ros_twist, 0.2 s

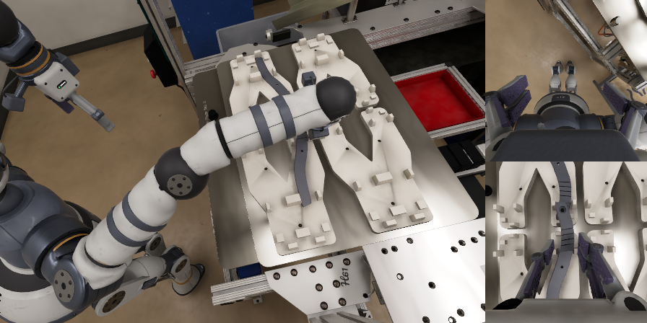R 556 -406 62, 30 32 -90, 67 -74 -4, 42. L 280 -28 192, 0 0 -100, 0 -100 0, 120. Camera 207 -554 603, 31 36 -88, 55 -82 -15

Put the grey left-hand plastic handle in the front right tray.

right_twist: {linear: {x: 0.035, y: 0.030, z: 0.024}, angular: {x: 0.39, y: -0.24, z: 0.04}}
right_gripper: {position: 0.042}
left_twist: {linear: {x: 0.000, y: 0.000, z: 0.000}, angular: {x: 0.00, y: 0.00, z: 0.00}}
left_gripper: {position: 0.120}
